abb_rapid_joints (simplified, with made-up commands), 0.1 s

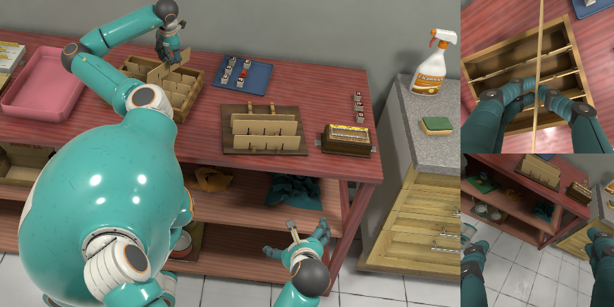R joints 68 53 -15 116 104 -80 36, 439 -54 1027, -2 80 -60, 86 32 40, 126, tips 0 -75 146, 12 74 147, -12 74 147. L joints -54 41 92 122 -98 104 -62, 15 644 981, -3 27 -96, 84 -52 -17, 0, tips 0 7 145, 12 -7 147, -12 -7 146. Torso joints 411. Base. Camera 282 -751 1998, -2 70 -72, 99 9 7
T_ROB_R: MoveAbsJ [68.0,52.5,-14.6,116.4,103.6,-80.5,36.5], v10, fine, tool0;
T_ROB_R: g_MoveTo 126.1;
T_ROB_R: Set_thumb [0.0,-74.9,145.6];
T_ROB_R: Set_index [11.5,73.6,146.7];
T_ROB_R: Set_middle [-11.5,73.6,146.7];
T_ROB_L: MoveAbsJ [-54.1,40.7,91.8,121.8,-97.6,104.5,-62.4], v10, fine, tool0;
T_ROB_L: g_MoveTo 0.0;
T_ROB_L: Set_thumb [0.0,6.6,144.8];
T_ROB_L: Set_index [11.5,-7.4,146.7];
T_ROB_L: Set_middle [-11.5,-7.2,146.0];
Set_torso [411.5];
Set_base [0.0,0.0,0.0];

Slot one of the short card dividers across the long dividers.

T_ROB_L: MoveAbsJ [-55.0,34.6,93.5,116.6,-96.6,104.2,-65.1], v400, fine, tool0;
T_ROB_L: Set_thumb [0.0,-16.5,131.2];
T_ROB_L: Set_index [11.5,12.2,136.9];
T_ROB_L: Set_middle [-11.5,10.7,136.3];
Set_base [0.1,0.0,0.0];
